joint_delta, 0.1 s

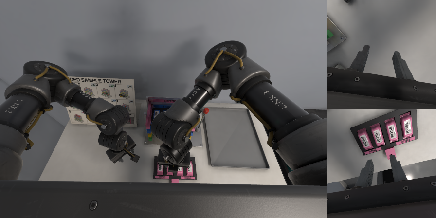R joints 85 -10 -117 130 -70 -19 52, 246 -33 168, -4 0 -100, -9 -100 0, 35. L joints 76 21 -121 130 -70 -33 61, 299 180 113, 0 0 -100, -69 73 0, 51. Torso joints 938. Base. Head 1 56. Camera 121 2 772, 56 1 -83, 2 -100 0

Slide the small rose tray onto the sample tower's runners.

R443501446479498426477515 L499502499502500497500500 B500500500
